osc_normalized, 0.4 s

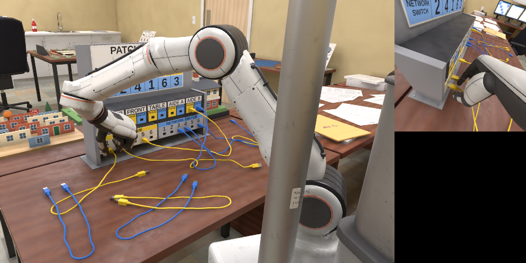R 608 395 69, 33 15 -93, 39 -92 -1, 12, tips 21 41 177, 23 85 177, 10 63 94, -14 60 83, -31 58 76. Base. Camera -389 388 508, 90 -26 -36, -27 -96 2

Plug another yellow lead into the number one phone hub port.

[-0.028, -0.014, -0.010, -0.001, -0.002, 0.019, 0.81, 0.004, 0.023, 0.001, -0.002, 0.014, 0.000, -0.001, -0.002, 0.029, 0.001, -0.004, 0.027, 0.004, -0.001, 0.019, 0.000, 0.000, 0.000]
